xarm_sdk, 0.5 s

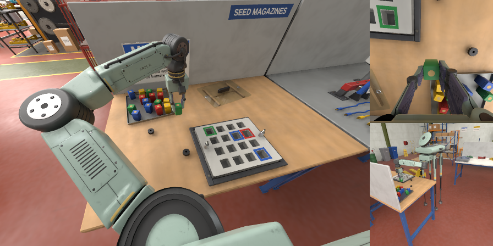R 688 -80 123, 1 1 -100, -10 100 1, 33. Base. Camera 233 -17 498, 66 -14 -74, -21 -98 0
arm.set_servo_cartesian([688.0, -80.0, 122.7, 179.6, 0.4, -174.5])
arm.set_gripper_position(235)
base.move(0.0, 0.0, 0.0)

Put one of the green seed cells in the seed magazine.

arm.set_servo_cartesian([608.8, -176.0, 119.2, 179.6, 0.0, -177.2])
arm.set_gripper_position(184)
base.move(0.0, 0.1, 0.0)
